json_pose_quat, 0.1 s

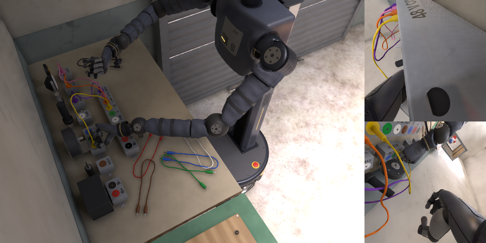R 685 -191 261, 99 -4 13, 4 100 0, 11, tips 17 29 106, 18 66 108, 6 43 74, -10 40 66, -21 39 60. L 769 26 53, 90 24 -36, -28 96 -6, 0, tips 14 -38 104, 18 -59 108, 7 -45 63, -10 -43 56, -22 -41 51. Base. Camera 752 811 1214, -26 -51 -82, -89 46 0
{"right": {"position": [0.685, -0.191, 0.261], "rotation": [0.751, 0.013, 0.660, -0.015], "gripper": 0.011, "thumb": [0.017, 0.029, 0.106], "index": [0.018, 0.066, 0.108], "middle": [0.006, 0.043, 0.074], "ring": [-0.010, 0.040, 0.066], "little": [-0.021, 0.039, 0.060]}, "left": {"position": [0.769, 0.026, 0.053], "rotation": [0.562, -0.133, 0.814, 0.055], "gripper": 0.000, "thumb": [0.014, -0.038, 0.104], "index": [0.018, -0.059, 0.108], "middle": [0.007, -0.045, 0.063], "ring": [-0.010, -0.043, 0.056], "little": [-0.022, -0.041, 0.051]}, "base": [0.000, 0.000, 0.000]}

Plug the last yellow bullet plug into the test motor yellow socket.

{"right": {"position": [0.689, -0.192, 0.258], "rotation": [0.750, 0.013, 0.661, -0.015], "index": [0.017, 0.065, 0.107], "middle": [0.006, 0.043, 0.073], "little": [-0.022, 0.039, 0.059]}, "left": {"position": [0.770, 0.024, 0.050], "rotation": [0.557, -0.132, 0.818, 0.062], "thumb": [0.016, -0.046, 0.100], "index": [0.020, -0.049, 0.103]}}
